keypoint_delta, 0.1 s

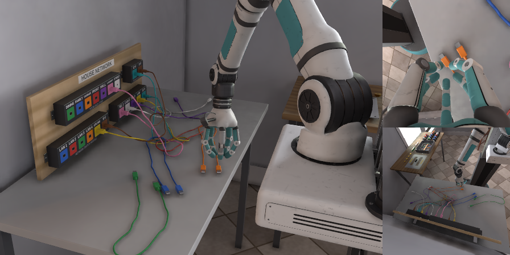R 109 650 1234, 0 98 -21, 1 21 98, 31, tips 0 -23 147, 22 -7 147, 14 19 147, -14 19 147, -22 -7 147. Base. Camera 707, 1 41 91, 100 -3 0

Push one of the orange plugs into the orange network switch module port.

R497516494500501505500499496t500500500i500501500m500500500r499500500l500500500
